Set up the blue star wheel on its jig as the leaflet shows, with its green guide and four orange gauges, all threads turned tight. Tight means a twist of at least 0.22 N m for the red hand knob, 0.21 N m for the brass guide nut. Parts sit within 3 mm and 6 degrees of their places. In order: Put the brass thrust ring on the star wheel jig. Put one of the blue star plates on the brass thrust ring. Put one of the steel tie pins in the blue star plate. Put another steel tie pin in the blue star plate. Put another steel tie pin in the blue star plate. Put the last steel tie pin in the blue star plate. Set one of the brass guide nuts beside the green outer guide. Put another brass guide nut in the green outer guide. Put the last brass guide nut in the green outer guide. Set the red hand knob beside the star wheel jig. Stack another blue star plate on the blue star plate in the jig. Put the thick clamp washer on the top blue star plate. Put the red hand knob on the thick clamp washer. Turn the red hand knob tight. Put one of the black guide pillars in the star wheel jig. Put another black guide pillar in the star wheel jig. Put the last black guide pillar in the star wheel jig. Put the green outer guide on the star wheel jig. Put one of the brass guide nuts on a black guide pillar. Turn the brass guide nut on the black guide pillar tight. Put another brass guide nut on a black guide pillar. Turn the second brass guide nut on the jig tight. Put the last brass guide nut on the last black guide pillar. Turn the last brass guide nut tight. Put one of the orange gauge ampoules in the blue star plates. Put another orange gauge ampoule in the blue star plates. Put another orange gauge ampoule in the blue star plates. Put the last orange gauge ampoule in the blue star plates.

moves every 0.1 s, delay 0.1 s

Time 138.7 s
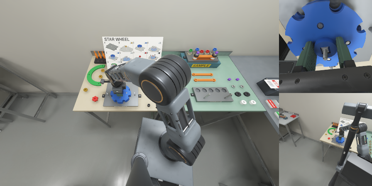C560 R470645331500600499500501600041e518546284 E512560

R500500500500501500510
hold
R500500500500500500500
hold
hold
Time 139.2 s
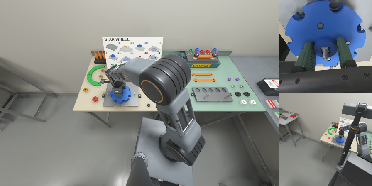C560 R470645331500600500500500600051e518546284 E512560

hold
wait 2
R501494500500500500496
R503487501500502501500
R515484503499509503500
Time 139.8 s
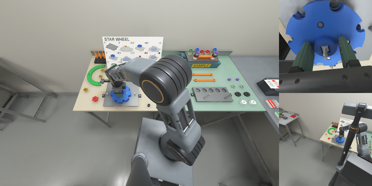C560 R470642332500600500501500600050e520545283 E512560

R530485505498517506500
R541484509497526507500
R546483511496532507500
R546484512495536506500
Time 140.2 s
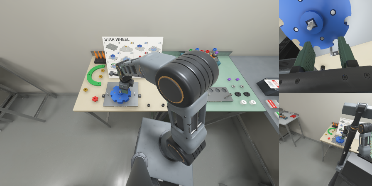C560 R485636335490599497535506593047e531539279 E512560

R544486514495538506500
R541488515495539505500
R539489516495538505500
R537490517495537505500
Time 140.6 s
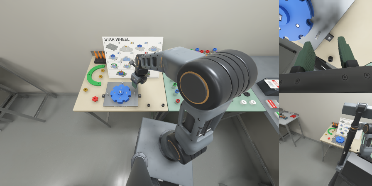C560 R503630341480598499579517559047e540536276 E512560

R537491519494538505500
R536492520493538506500
R535493521494537506500
R534494522494537506500
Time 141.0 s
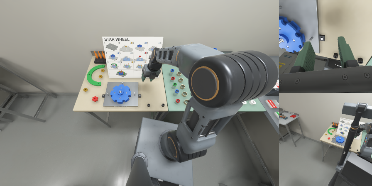C560 R517627348473596502595527514047e545535276 E512560

R533494524493538507500
R533495525492537508500
R533496526492537508500
R532497527493537509500
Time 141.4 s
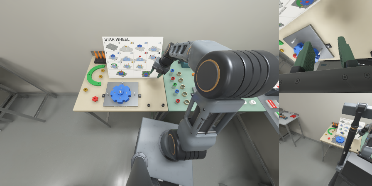C560 R532624360465593510581536453047e550537281 E512560

R530498528493536510500
R530498530492536511500
R529499532492535512500
R528501534492535513500
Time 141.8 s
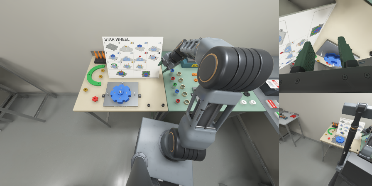C560 R545624373458588520538537415047e556541288 E512560

R526502536492534514500
R523503538491533515500
R520505541491533517500
R514509543491531518500
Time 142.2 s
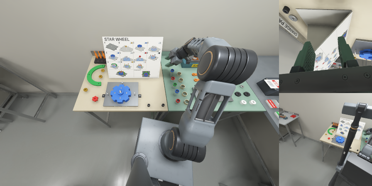C560 R555625389451582531485527405047e562549299 E512560

R508512546491530520500
R497516548491527520500
R487520548492523519500
R476524545494517516500
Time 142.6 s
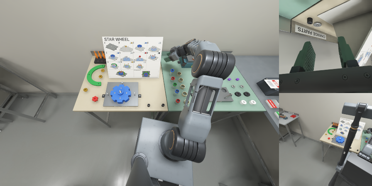C560 R555631409444572541445504417047e566563313 E512560

R468526541496511512500
R464525536499507508500
R461525534501504504500
R462523531504502501500
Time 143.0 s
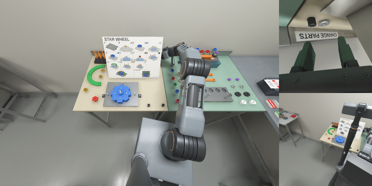C560 R541642425440566545435492425047e561581323 E512560

R465520527506500499500
R474514520506500498500
R484508513505500498500
R492503507
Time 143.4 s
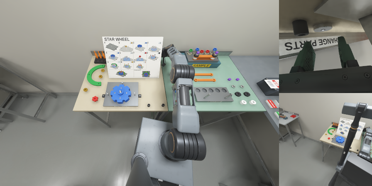C560 R531649434441563550434499425047e556593328 E512560

hold
hold
hold
R498504500
R498510500
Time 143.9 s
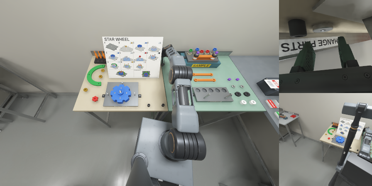C560 R530649435441563551434500425047e555594328 E512560

R498513501
R498511501
R498507500
R499502500
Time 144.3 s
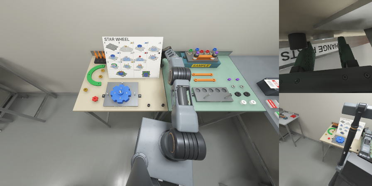C560 R529654435441563551434500425047e555597329 E512560

hold
R500500500500500500460
R500500500500500500460
R500500500500500500460
hold
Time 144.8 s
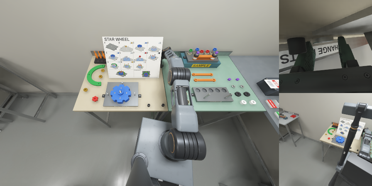C560 R529654435441563551434500425040e555597329 E512560

R500500500500500500460
hold
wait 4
R502494498500500501500
R505487495499500502500
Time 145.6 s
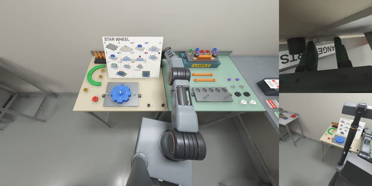C560 R529654435441563551434500425035e555597329 E512560

R514478488498502504500
R523473481498503505500
R533470475498503503500
R538472471498502499500
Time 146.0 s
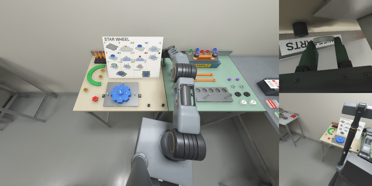C560 R536644429439561551432494427035e560581324 E512560

R539478466498499494500
R536483461498496489500
R530488454497492486500
R524492449497489485500
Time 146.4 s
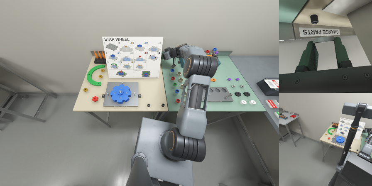C560 R552635414445568549434500425035e564563313 E512560

R514494445496486485500
R504495443496484485500
R491495444497483488500
R480496446497483492500
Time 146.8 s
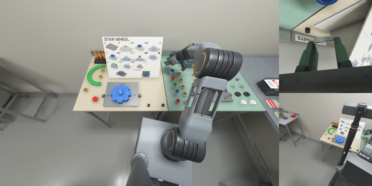C560 R556633391452580535451509413035e563549300 E512560

R470496451498483496500
R462496456498483499500
R455496461498484502500
R452496466499486505500
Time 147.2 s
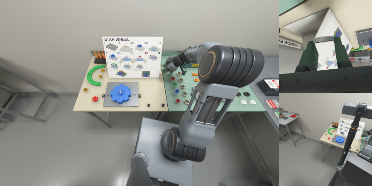C560 R545631372450583523470509405035e558543291 E512560

R449497470499487507500
R447497473498488507500
R447498475497488508500
R446497476497489508500
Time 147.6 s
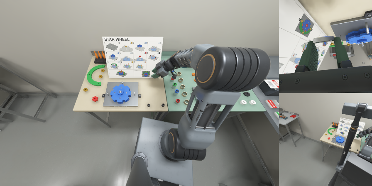C560 R522630358439578510490505401035e550539285 E512560

R446498477497489508500
R445499477497489508500
R445501476497489508500
R446501476497489508500
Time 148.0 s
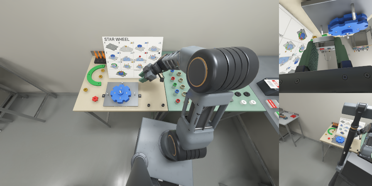C560 R499629348430571496505500400035e544539286 E512560

R447502475498488507500
R449503475498487505500
R453504475499487504500
R459504477500488503500
